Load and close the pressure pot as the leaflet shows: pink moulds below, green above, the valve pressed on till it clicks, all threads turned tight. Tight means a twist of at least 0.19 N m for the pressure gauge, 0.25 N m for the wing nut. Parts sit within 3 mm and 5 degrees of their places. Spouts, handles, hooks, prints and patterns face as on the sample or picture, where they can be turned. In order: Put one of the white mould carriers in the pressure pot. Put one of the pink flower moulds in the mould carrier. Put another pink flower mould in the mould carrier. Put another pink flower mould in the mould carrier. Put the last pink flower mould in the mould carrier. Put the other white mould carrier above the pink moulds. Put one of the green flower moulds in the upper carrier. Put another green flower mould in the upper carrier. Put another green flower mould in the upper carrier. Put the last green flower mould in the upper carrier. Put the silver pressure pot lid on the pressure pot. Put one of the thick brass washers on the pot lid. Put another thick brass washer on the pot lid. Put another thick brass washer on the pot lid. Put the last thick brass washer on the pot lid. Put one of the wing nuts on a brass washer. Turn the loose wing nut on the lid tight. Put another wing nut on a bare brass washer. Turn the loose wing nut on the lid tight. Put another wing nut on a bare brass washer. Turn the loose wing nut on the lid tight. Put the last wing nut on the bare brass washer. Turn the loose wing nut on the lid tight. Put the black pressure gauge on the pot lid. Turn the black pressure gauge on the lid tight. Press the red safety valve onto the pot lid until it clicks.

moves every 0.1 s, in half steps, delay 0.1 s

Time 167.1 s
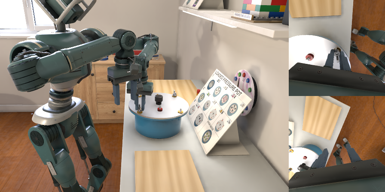C523 R483585441500600501422500438058e421547401 L495618494500600500404500527018e508557568

L497506501502554501528
L497506501502536501500
hold
hold
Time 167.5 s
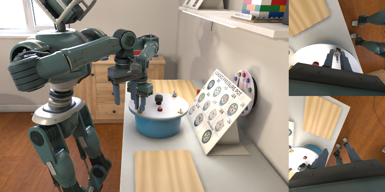C523 R483585441500600501422500438058e421547401 L494619494500600500419500559027e508558568

hold
hold
L500498500
L495488504
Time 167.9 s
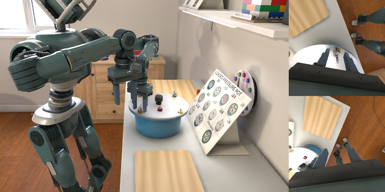C523 R483584441500600501422500438058e421547401 L494619494500600500420500560046e508558568

L487478506499498502500
L473482494500490500500
L460494484500482500500e496490476
L456500491500478500500e496488481
